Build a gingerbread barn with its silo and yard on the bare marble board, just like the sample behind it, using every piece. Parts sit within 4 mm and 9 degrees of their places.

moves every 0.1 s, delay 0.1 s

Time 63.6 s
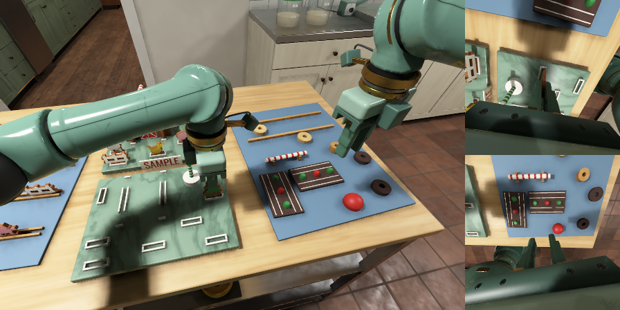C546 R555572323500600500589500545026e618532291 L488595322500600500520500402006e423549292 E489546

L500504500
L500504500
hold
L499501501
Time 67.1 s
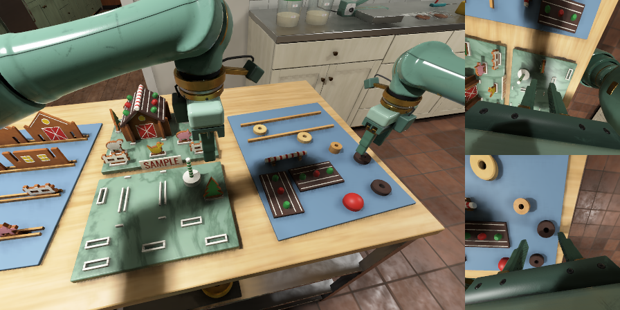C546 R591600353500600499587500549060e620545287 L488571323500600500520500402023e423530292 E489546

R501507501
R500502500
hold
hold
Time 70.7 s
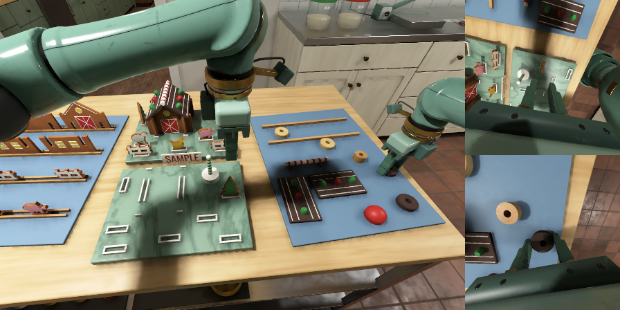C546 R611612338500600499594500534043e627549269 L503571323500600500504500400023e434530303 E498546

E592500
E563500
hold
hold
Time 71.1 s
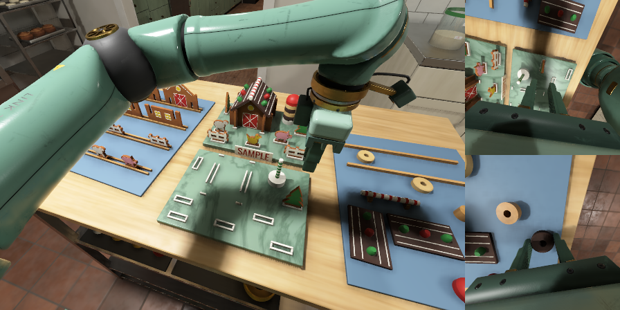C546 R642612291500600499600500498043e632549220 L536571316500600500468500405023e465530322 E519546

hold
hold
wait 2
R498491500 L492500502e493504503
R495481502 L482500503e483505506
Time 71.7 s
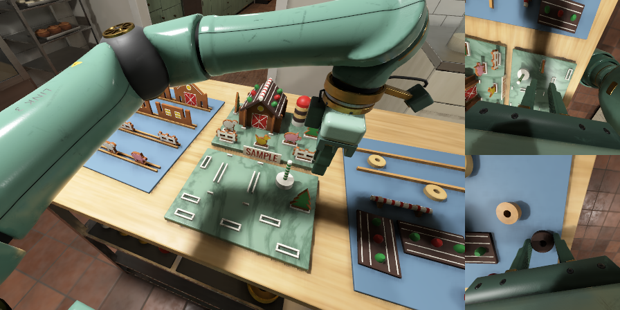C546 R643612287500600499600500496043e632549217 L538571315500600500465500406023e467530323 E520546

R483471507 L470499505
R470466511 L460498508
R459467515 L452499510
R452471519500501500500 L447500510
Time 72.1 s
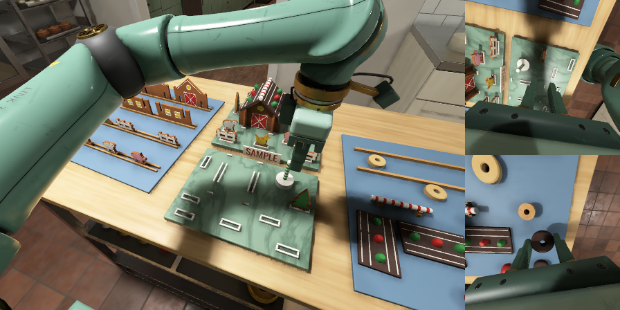C546 R634599291500600499600500496043e632545220 L524571318501600501465501406023e450531327 E520546

R447474521 L444500510e446503501
R445477521 L443499511499500501500e446505497
R445479521 L445499511e447504493
R445482521500501501500 L449500509e450503490
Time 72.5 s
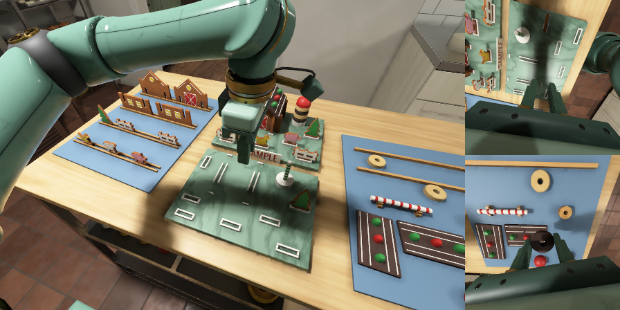C546 R612589300501600499600499495043e629541233 L500571323501600500465500406023e426533326 E520546

R444484522 L455500508e458503489
R444485522 L463500507e466503489
R444486522500501500500 L474499505e477502491
R444488521 L483499503
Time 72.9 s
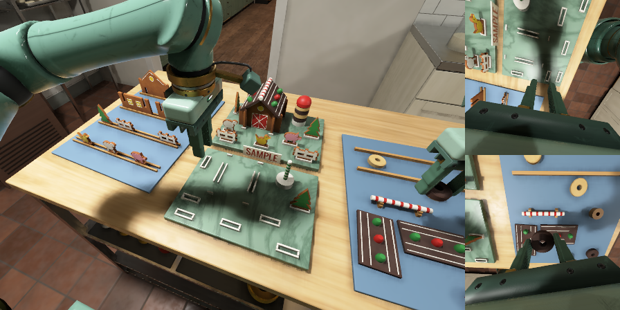C546 R591583309500600499600500494043e623536245 L483571326501600500465500406023e413534322 E520546

R443491522 L491500501
R443493523
R443495522501501501500
R443497522 L500499499
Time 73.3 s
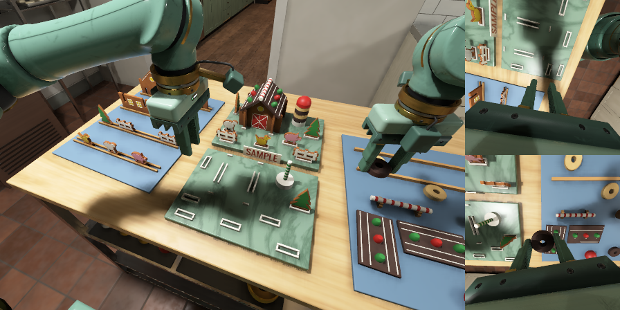C546 R566579319501600499600499493043e610531262 L479571327500600500465500406023e409535320 E520546

R443501522
R446506521
R456513517
R467518513501501500500
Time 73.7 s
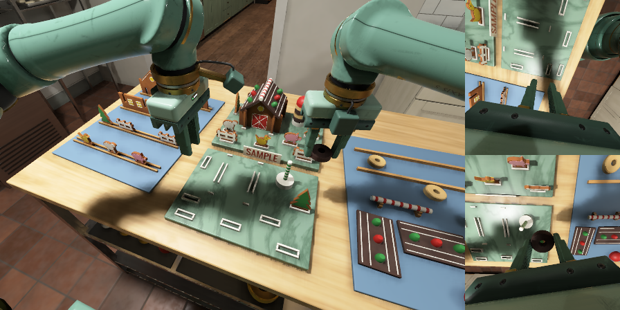C546 R542580328500600499600500492043e591529276 L479571327500600500465500406023e409534320 E520546

R481518508
R493515504
R499509501
R500503500501500501500
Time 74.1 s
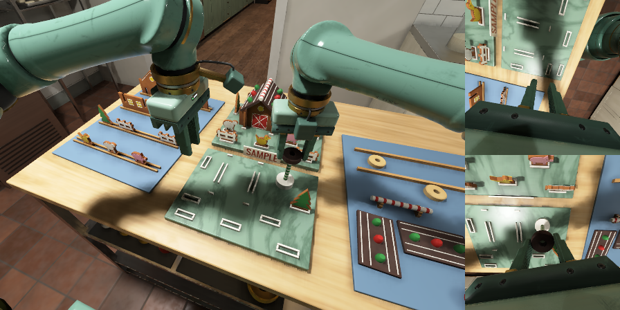C546 R532587332501600499600499491043e582534280 L479571327500600500465500406023e409534320 E520546

hold
hold
R500503499
R500507499
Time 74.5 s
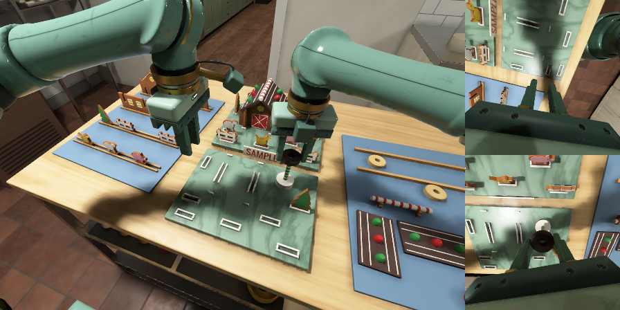C546 R532588333500600500600500491043e582535280 L479571327500600500465500406023e409534320 E520546

R500511500
R500515500e500514501
R500521499
R500524499
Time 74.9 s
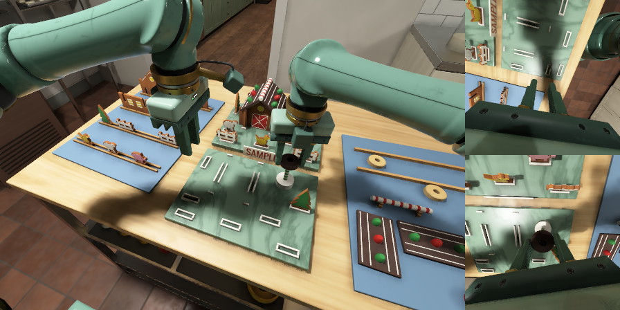C546 R532592333500600500600500491043e582538280 L479571327500600500465500406023e409534320 E520546

R500523499500500500500
R500520499
R500514500
R500509500
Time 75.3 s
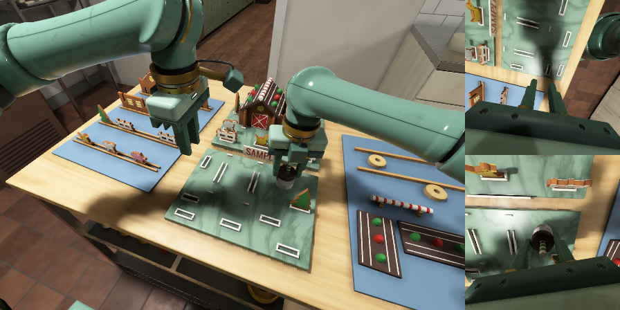C546 R532602332500600499600500491043e582544280 L479571327500600500465500406023e409534320 E520546

R500505499
hold
hold
hold
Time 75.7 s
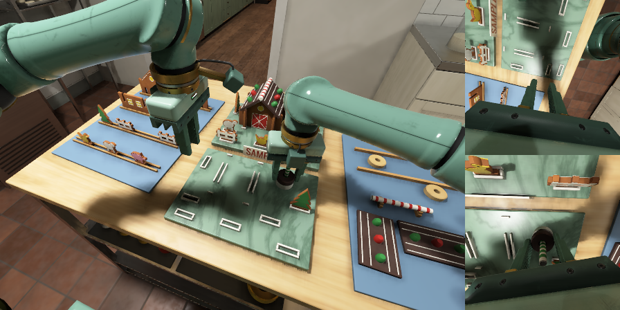C546 R532605332500600500600500491043e582546280 L479571327500600500465500406023e409534320 E520546

R500499500500500500512 L493500505
R500498500 L484500512
R499492500 L473500521
R499483499 L463501528500501500540
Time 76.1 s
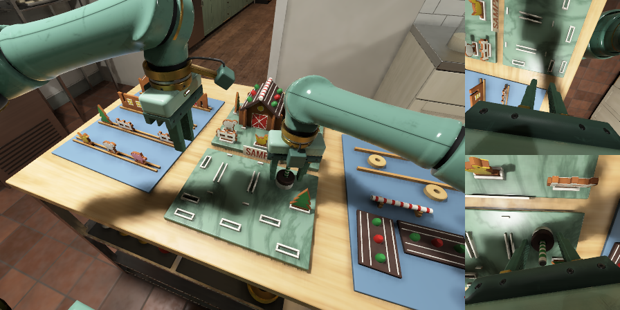C546 R532605332500600500600500491055e582546280 L474571330500600500465500406023e406535319 E520546

R500472499 L456502533500501500540
R500463499 L453503536500501501540
R500457499 L453504536501501501513
R500454500 L452505537501501501500
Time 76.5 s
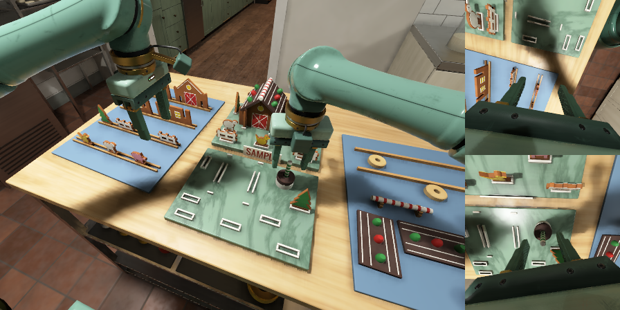C546 R532592332500600500600500491055e583539280 L455572345500600499464499407070e396538313 E520546

R500458500 L451506538501501500500
R500467499 L451508538501501500500
R500477499 L453511537501501501500
R500484499500500500500 L454513536501501501500
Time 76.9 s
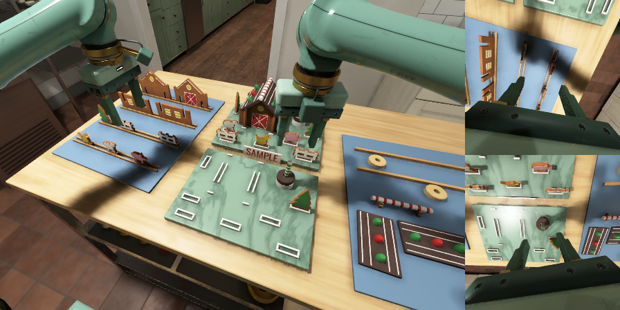C546 R532575332500600500600500491055e582527280 L434575362501600499462500407070e390541308 E520546

R500492499 L455517535501501501500
R500497500 L457521533501501501500e509515506
L466524526501501501500
L476526519
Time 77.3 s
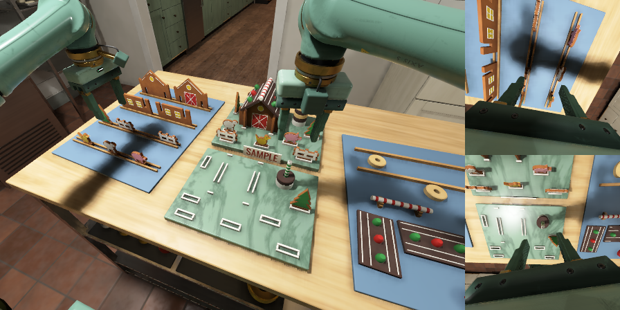C546 R532572332500600500600500491055e581525279 L413585377501600499461499408070e393547310 E520546

L487522511
L495517505
L500509502
hold
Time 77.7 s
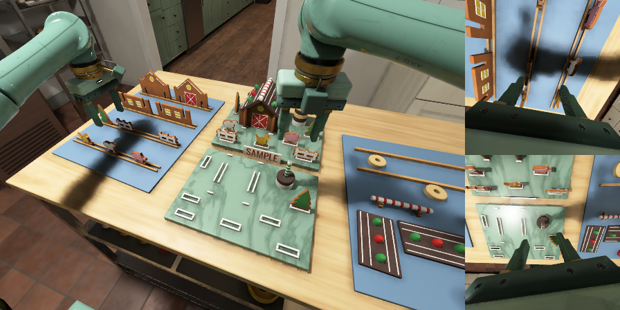C546 R532572332500600500600500491055e581525279 L410593380500600499461499408070e395550311 E520546

hold
hold
hold
hold
L503502507500500500460
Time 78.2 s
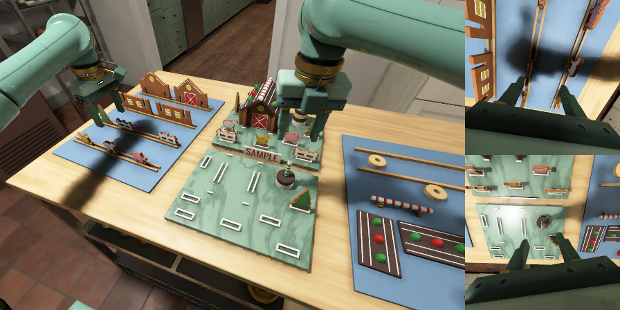C546 R532572332500600500600500491055e581525279 L410593381500600500461500408070e395551311 E520546

L506505514
L509510517501500499500
L508514516
L504518510
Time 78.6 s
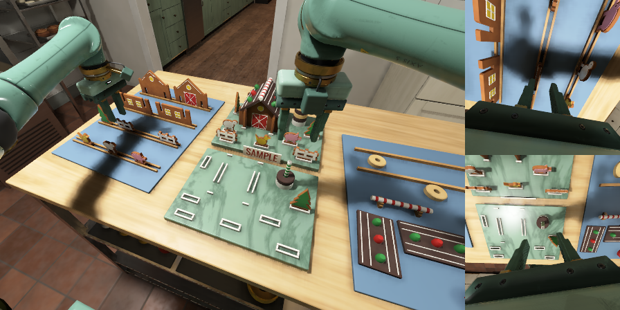C546 R532572332500600500600500491055e581525279 L412596386501600500461500408030e400551315 E520546

L502520505
L501518501
L500514500
L500507500
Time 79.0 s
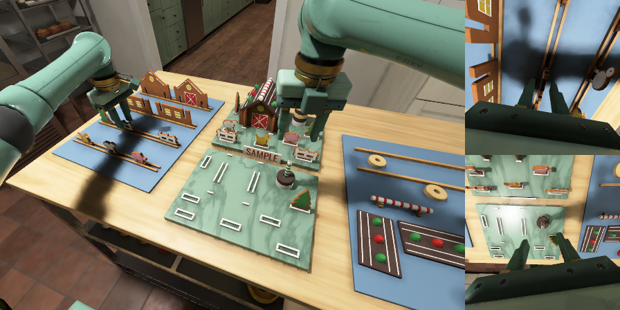C546 R532572332500600500600500491055e581525279 L413604388501600500461501408030e405555316 E520546

L500502499
hold
L500499499500500500477
hold
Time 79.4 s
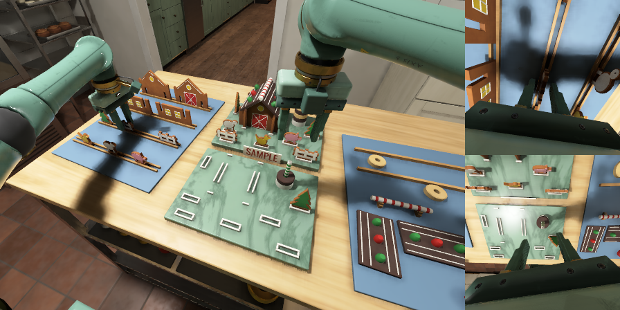C546 R532572332500600500600500491055e581525279 L413606388501600500461501408024e405555316 E520546

hold
L500499500500500500497
hold
hold
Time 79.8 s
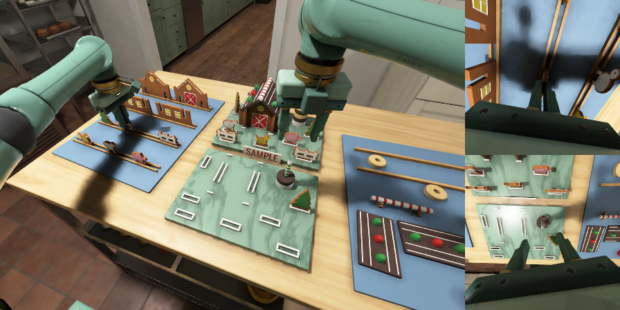C546 R532572332500600500600500491055e581525279 L413606389501600500461501408006e405555316 E520546

L500500499500500500506
hold
hold
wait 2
R506500494 L500491499
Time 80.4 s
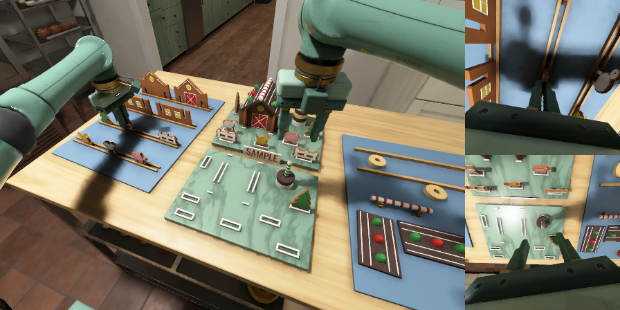C546 R532572332500600500600500491055e581525279 L413606389501600500461501408006e405555316 E520546

R514500488 L501482498
R524499480 L509476492
R532499473 L518474485
R539499467e543501475 L528475475500499500500
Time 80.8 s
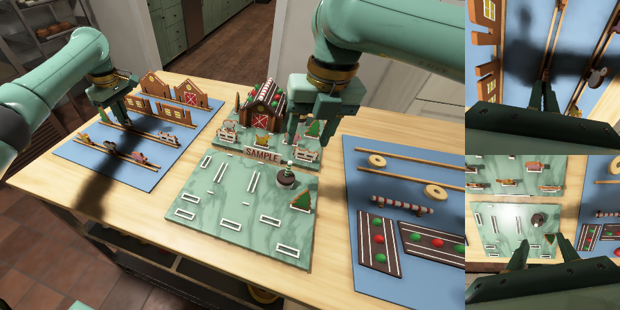C546 R538572328500600500600500491055e589524276 L415600387501600501461501408006e403553316 E520546

R543500464e545504470 L537477467
R544500463e543504466 L542482463
R544500463 L544486462
R543499464 L544488461
